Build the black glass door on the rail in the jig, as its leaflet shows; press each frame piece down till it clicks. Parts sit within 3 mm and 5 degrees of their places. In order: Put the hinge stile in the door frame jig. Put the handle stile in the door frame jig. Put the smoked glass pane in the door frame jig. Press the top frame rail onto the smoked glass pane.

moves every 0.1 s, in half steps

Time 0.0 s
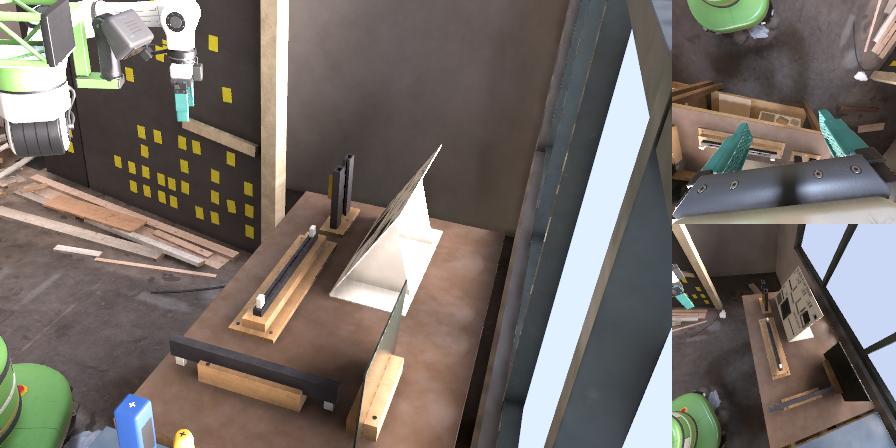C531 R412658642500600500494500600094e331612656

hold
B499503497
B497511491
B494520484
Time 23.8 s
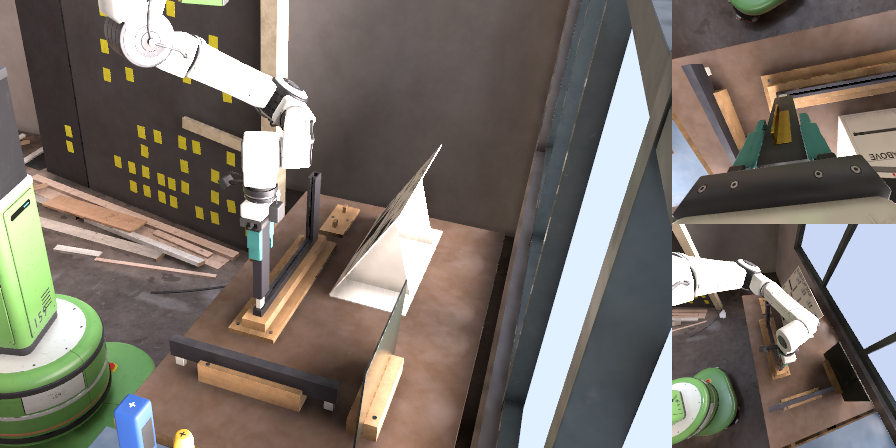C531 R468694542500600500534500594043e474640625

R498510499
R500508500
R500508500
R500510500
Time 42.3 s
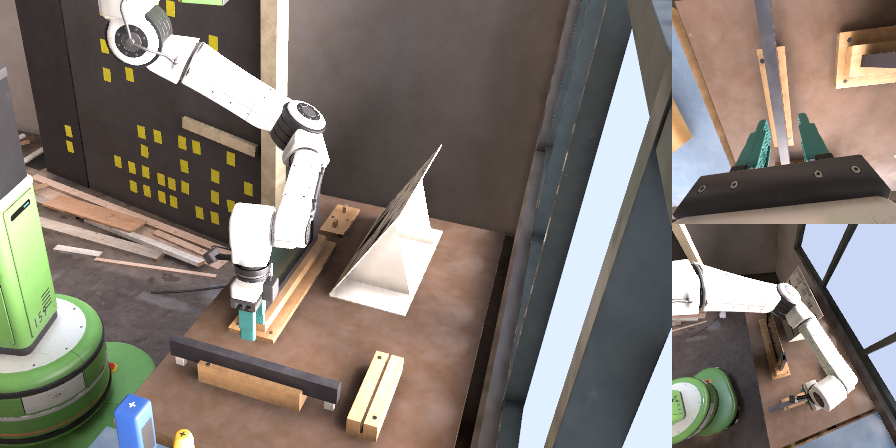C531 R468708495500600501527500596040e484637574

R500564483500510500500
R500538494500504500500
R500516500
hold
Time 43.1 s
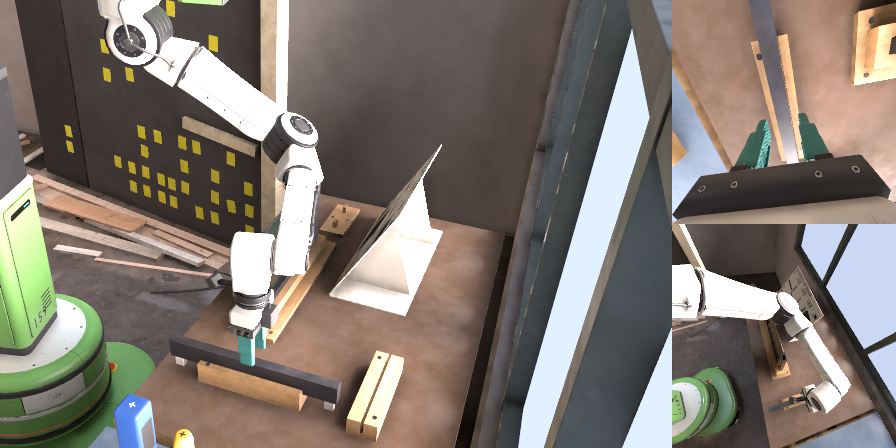C531 R468721492500600500534500594040e481642571

R500536500e493512495
R500538500e491512494
R500534500e491512496
R500526500
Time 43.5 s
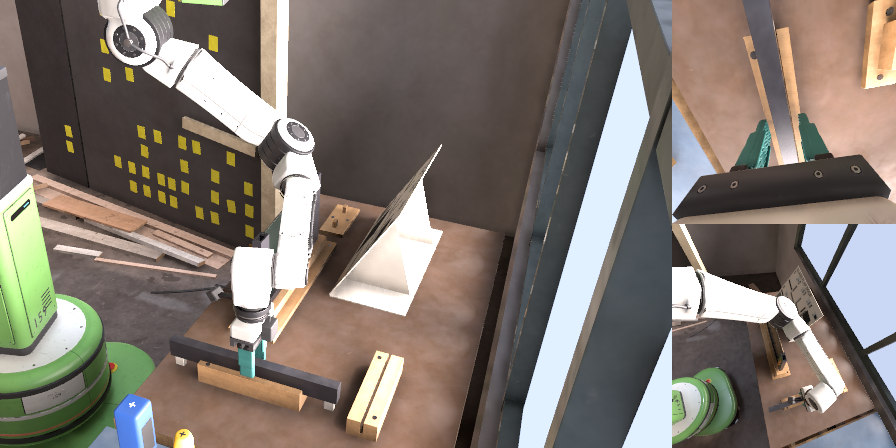C531 R468729492500600501534499594040e479645570

R500516500
hold
hold
R500498500500500500470
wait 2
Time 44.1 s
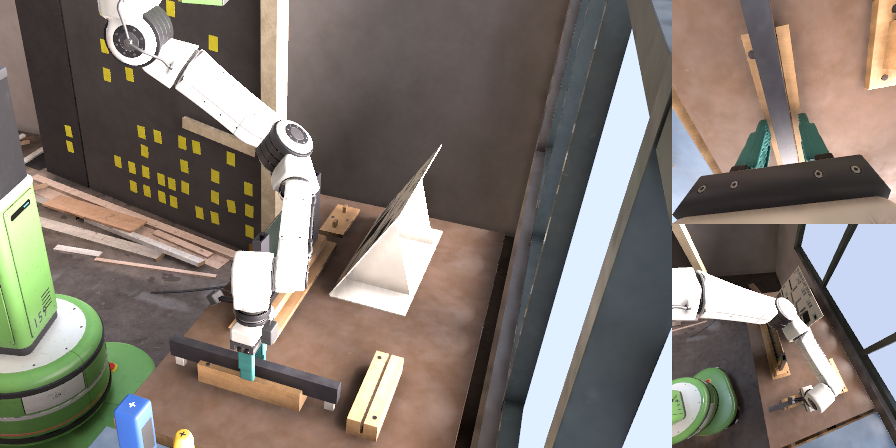C531 R468730492500600500534500594040e478646569

hold
hold
hold
hold
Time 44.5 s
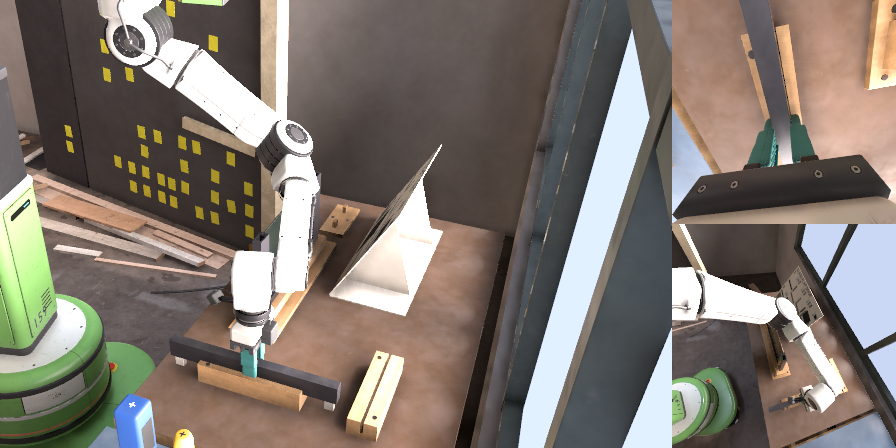C531 R468730492500600500534500594021e478645569

hold
R500496500
R500480500
R500456500
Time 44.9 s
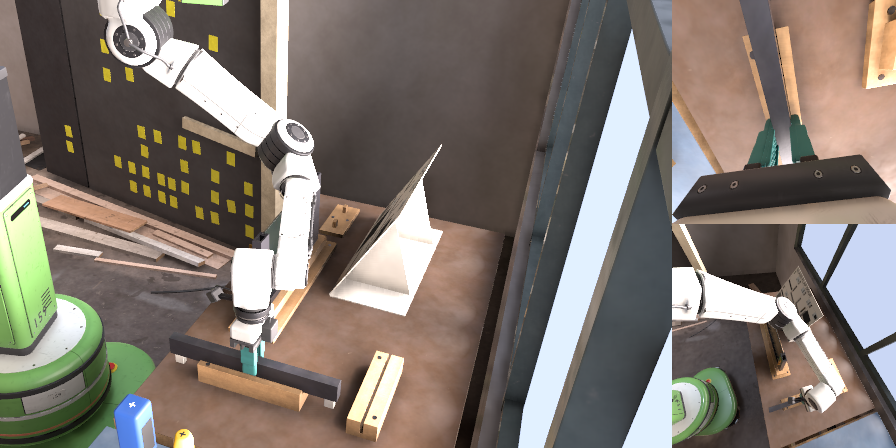C531 R468728492500600500534500594020e479645570

R500430500
R499408502500504500500e529456509
R503396503500510500500e533446509
R505392504500516500500e531444508
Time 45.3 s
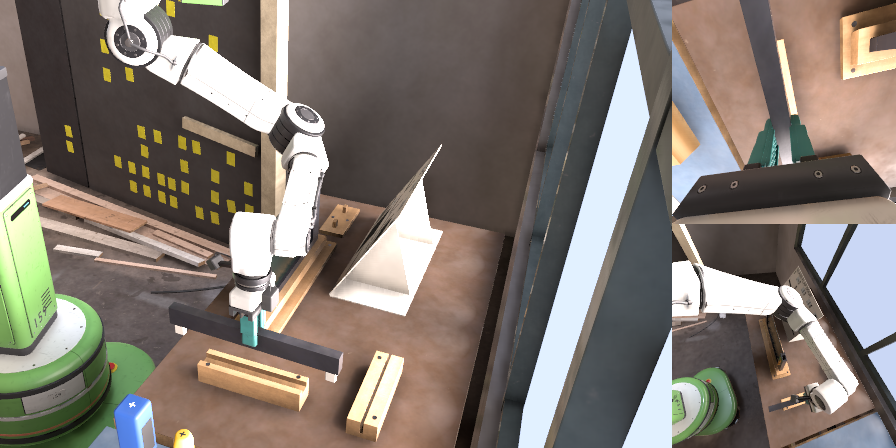C531 R468711492500600500537500593020e484637572

R506392507500522500500e527444507
R510392508500528500500e527440509
R510392513502530501500e526438510
R510394517502532501500e524440516
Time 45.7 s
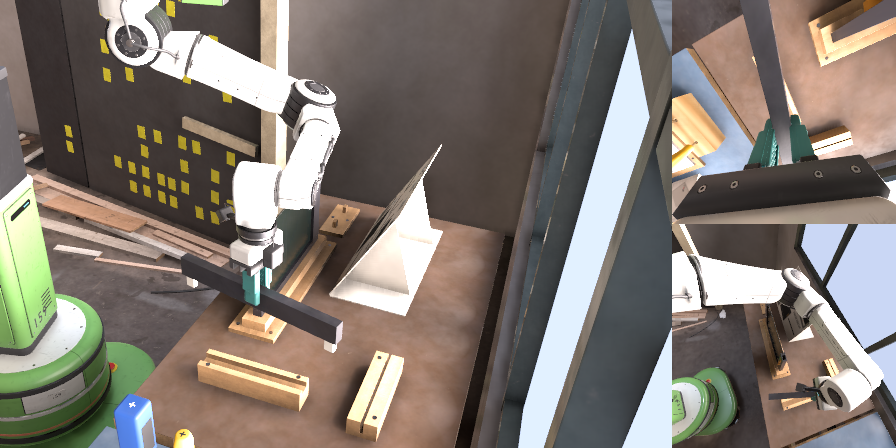C531 R471685494500600500557500582020e490624574

R510406528500534500500e520444525
R511422541500536500500e517452539
R512440556500536500500e513460553
R510456566500536500500
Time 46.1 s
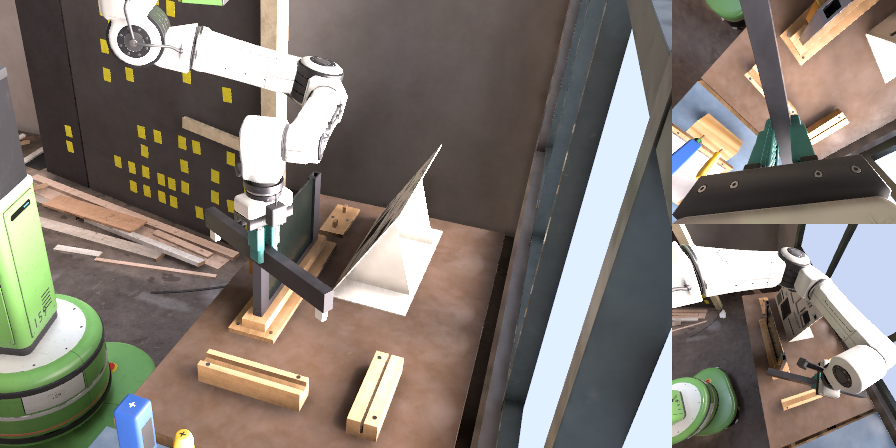C531 R473669504500600500577500564020e494613583

R511472575500536500500
R511484584502536501500
R511494591502536501500e492490594
R511500595502536501500e487488598
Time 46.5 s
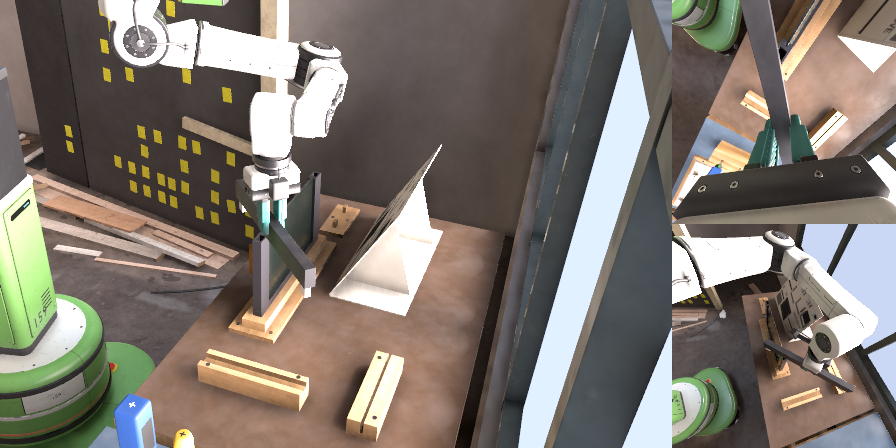C531 R475667523500600500591500540020e493610601

R511502595500536500500e479488601
R510500594500536500500e472488601
R510500594502536501500e467488599
R510500594502534501500e459488596
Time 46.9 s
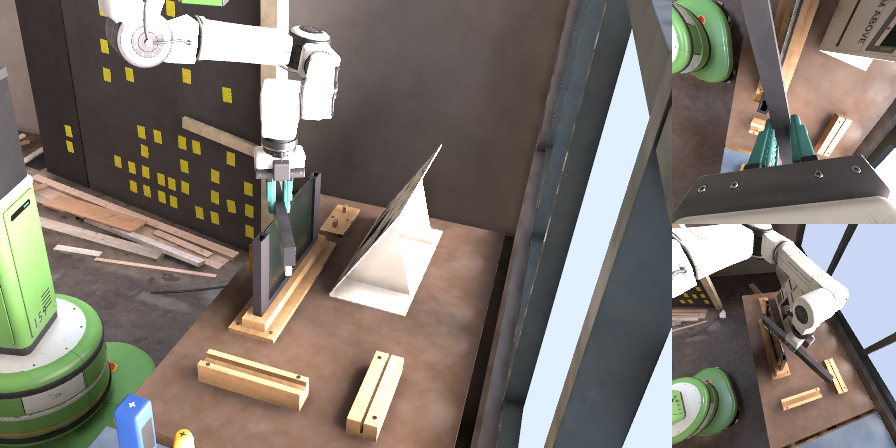C531 R477667541500600500598500517020e487608623

R511500595500534500500e450486597
R511500595500536500500e444482596
R511500595500536500500e437482591
R510500592500536500500e431494586
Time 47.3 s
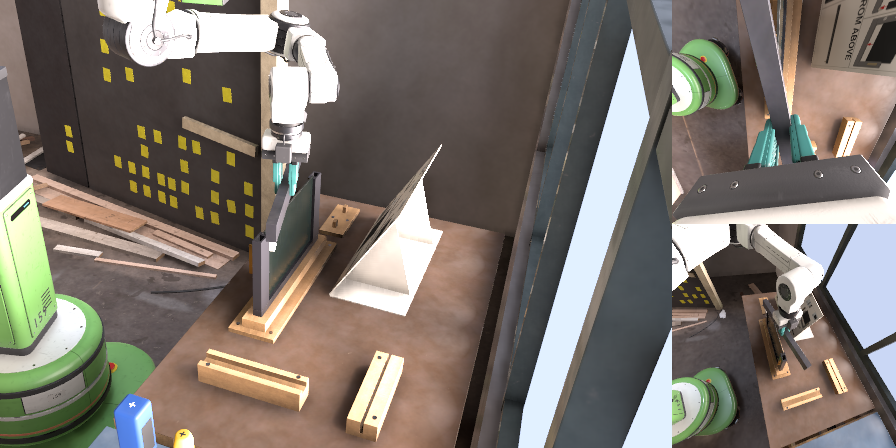C531 R480668564500600499599500487020e475605644

R509500590500534500500e427498579
R510502582503532499500e430512567
R507514559503522499500
R503524531500512500500
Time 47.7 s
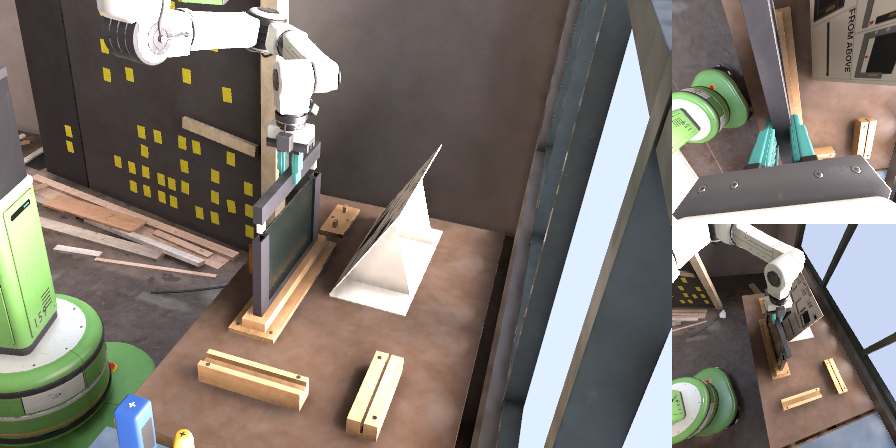C531 R481670579500600500595500468020e460607658

R502518512
hold
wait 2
R500500500
R500506500
